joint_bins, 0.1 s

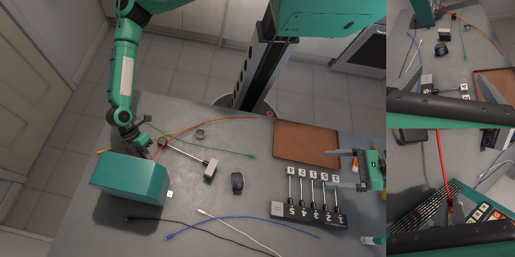R joints -23 59 2 87 109 -40 -13, 464 -545 863, 57 44 -69, 16 77 62, 10. L joints 27 24 -32 99 84 -83 101, 520 44 1009, -17 -79 -59, -90 37 -24, 110. Torso joints 798. Base. Camera 691 -404 1662, -42 3 -91, 0 100 3

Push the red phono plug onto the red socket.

132 125 129 123 134 120 123 0 128 128 128 128 128 128 128 255 128 128 128 128
